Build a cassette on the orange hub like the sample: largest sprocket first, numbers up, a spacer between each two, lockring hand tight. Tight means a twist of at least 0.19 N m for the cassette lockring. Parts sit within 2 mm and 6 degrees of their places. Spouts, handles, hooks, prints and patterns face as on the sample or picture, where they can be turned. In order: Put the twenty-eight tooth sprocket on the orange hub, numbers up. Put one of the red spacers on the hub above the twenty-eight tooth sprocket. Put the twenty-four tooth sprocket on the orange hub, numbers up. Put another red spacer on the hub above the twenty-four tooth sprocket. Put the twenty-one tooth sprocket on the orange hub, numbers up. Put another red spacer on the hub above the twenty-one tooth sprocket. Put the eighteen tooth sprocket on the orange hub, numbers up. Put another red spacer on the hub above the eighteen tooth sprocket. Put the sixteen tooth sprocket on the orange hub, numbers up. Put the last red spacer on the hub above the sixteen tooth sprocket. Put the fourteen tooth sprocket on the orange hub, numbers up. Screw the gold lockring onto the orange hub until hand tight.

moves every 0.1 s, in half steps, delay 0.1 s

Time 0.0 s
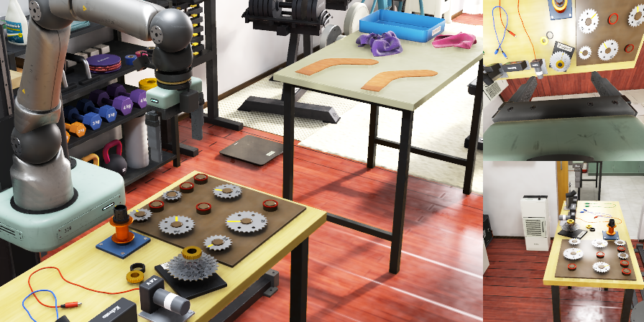C526 R468652587500600500558500581110e402598648

hold
R505504506500498500500
R512508517500496500500
R525518532500490500500
R538530546500484500500
R549540559500480500500
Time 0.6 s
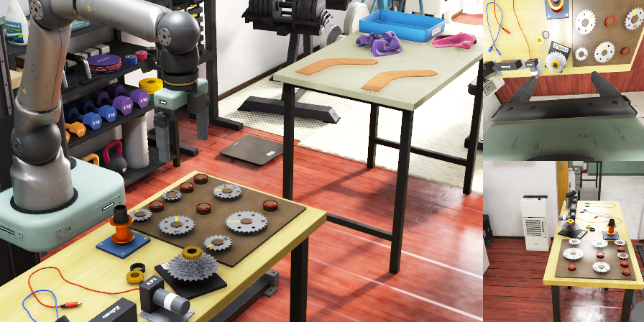C526 R472655592500600500554500584110e402597649

R552546567500478500500
R553552570500478500500
R552556567500478500500
R551560565500476500500
R548564562500476500500
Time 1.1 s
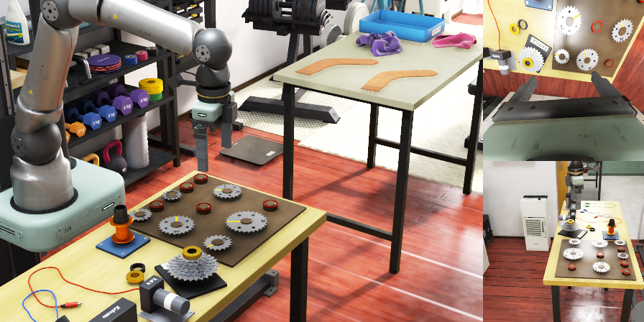C526 R487669610500600500535500594110e407598652

R546570558500478500500
R542574554502478499500
R536580547502476499500
R531582539499478498500
R524578529499480498500
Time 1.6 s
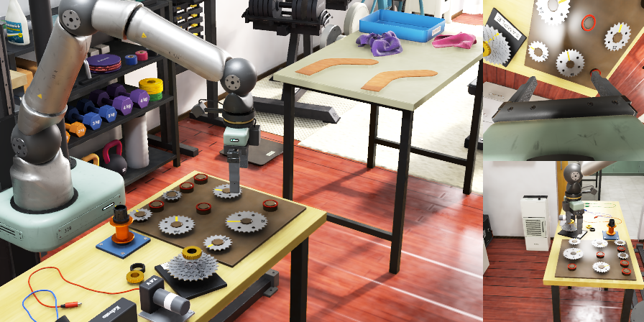C526 R498690625500600500513500599110e416602652

R514568518500484500500
R506552508500488500500
R502534504500492500500
R500518500500496500500
R500508500
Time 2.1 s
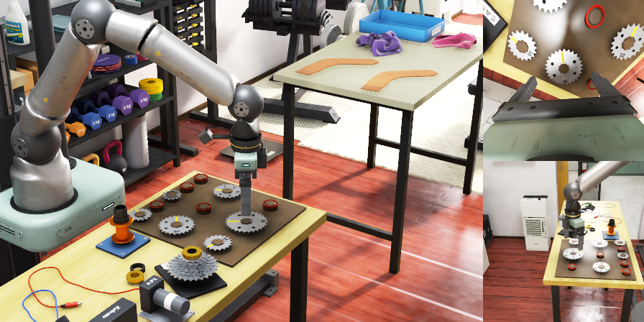C526 R501705629500600500501500600110e422606650

hold
hold
hold
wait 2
R500510500
R500524500
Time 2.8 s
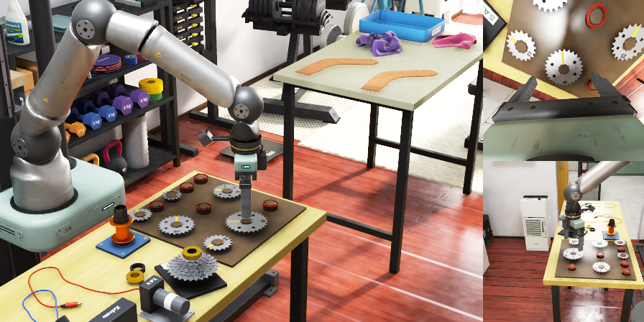C526 R501705629500600500501500600110e423606650

R500538500
R500542500
R498540501
R500532500
R501522502
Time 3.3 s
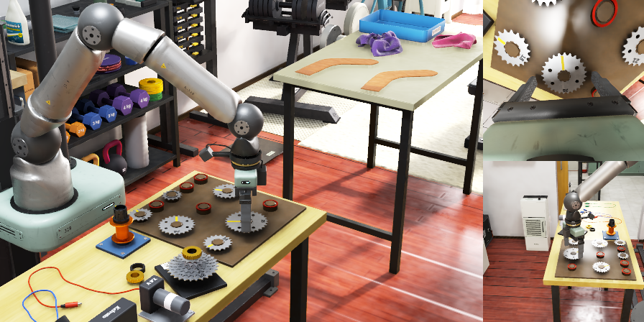C526 R501715629500600500501500600110e426609648

R501514502
R498506501
hold
hold
R502500499500500500460
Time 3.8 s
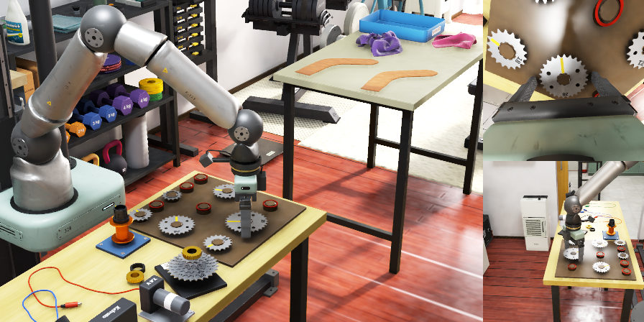C526 R501718629500600500501500600110e427610647

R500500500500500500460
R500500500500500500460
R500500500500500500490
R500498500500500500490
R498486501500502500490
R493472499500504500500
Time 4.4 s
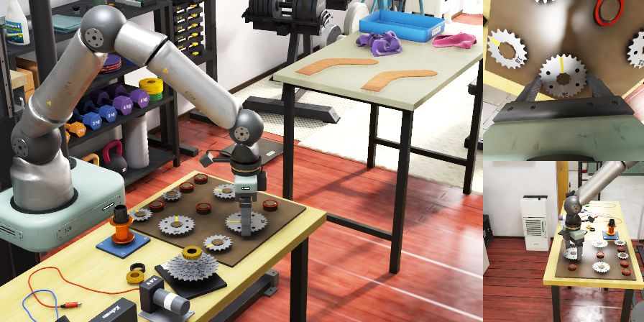C526 R501718629500600500501500600092e427610647

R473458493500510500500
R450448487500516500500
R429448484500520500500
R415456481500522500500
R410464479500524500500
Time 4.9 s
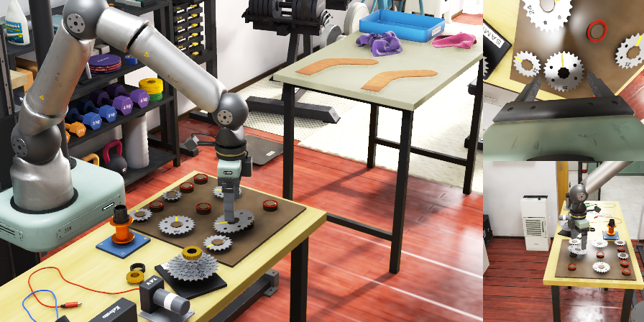C526 R491707626500600500512500599093e416603651

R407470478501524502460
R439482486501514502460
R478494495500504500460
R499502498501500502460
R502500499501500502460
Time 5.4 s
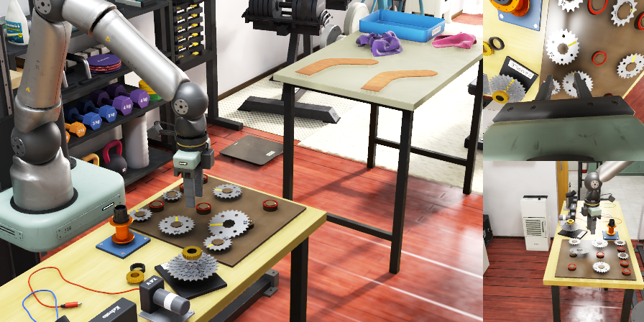C526 R473700622501600500527500596040e402596657

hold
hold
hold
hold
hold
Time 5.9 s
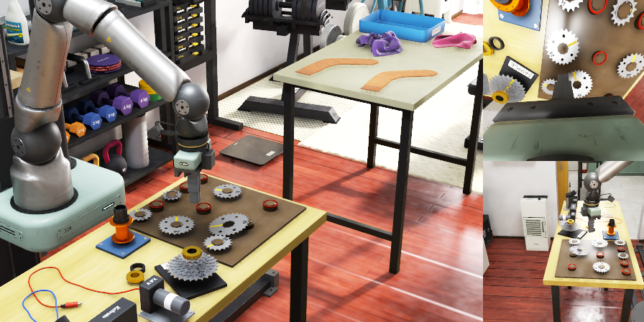C526 R473700622500600500528500596000e403596656

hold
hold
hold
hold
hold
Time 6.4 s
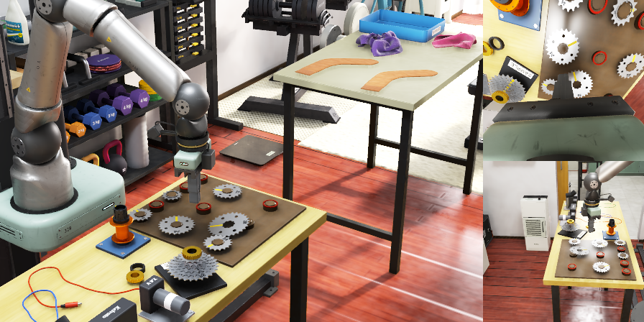C526 R473700622500600500527500596000e403596656

R505502502501496497540
R512504503501490493540
R520508504500482491540
R527510507499474494540
R535514509499470494540
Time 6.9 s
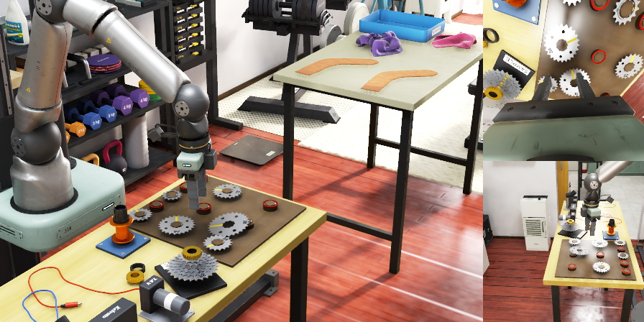C526 R475701623504600501520499598050e403596656

R536518508499468492529
R535520509499466492500
R535522509499466492500
R532524508499466492500
R526526508499468492500
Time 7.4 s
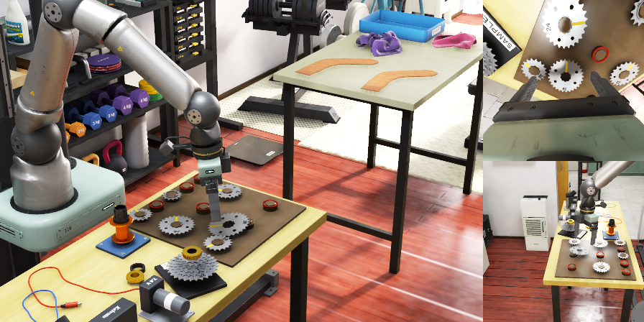C526 R485706625510599502489499599107e408599652

R520524504497474493500
R512522503497478493500
R507516501499484492500
R503510501500490491500
R503508501
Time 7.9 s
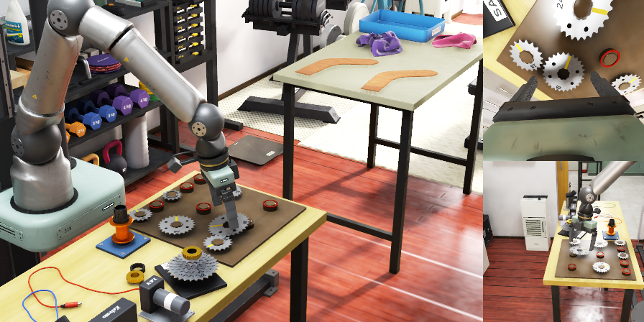C526 R490712626517599503466503594107e411601648

R500508500
R500506500
hold
hold
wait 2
R502512499
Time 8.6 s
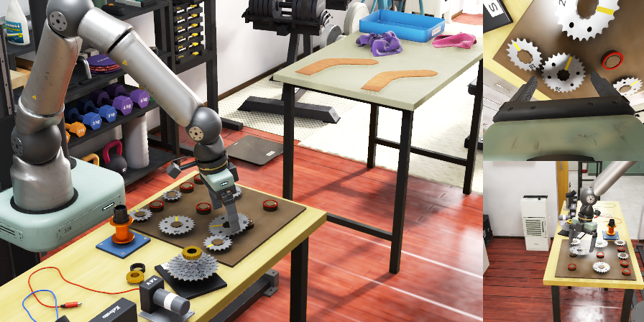C526 R490714627519598503464504593107e411601647

R504522500503500501500
R504520500
R504514500
R503510501
R500506500
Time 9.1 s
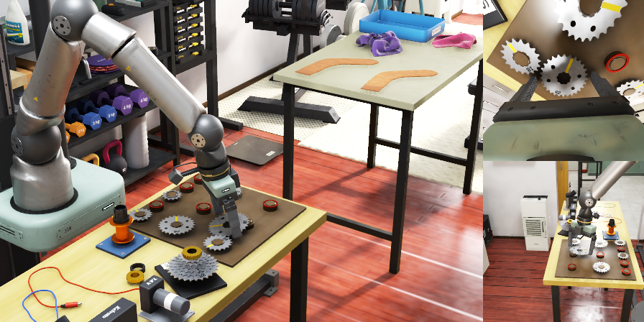C526 R491718627518598505464502593107e413603645

R500502500
hold
R500500500
R498500501500500500460
R500500500500500500460
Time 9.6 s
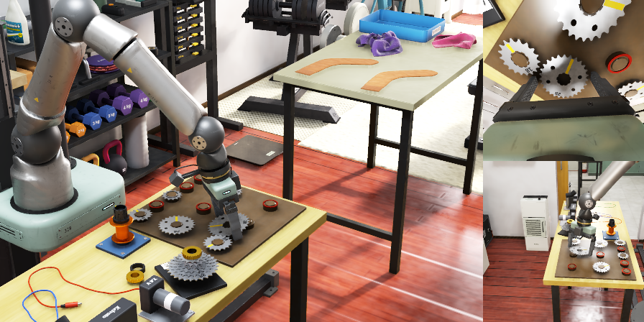C526 R491719627518598505464502593107e414603645

R500500500500500500460
R500500500500500500490
R500498500500500500490
R500496500500500500490
R499492498
R497486499500500504500
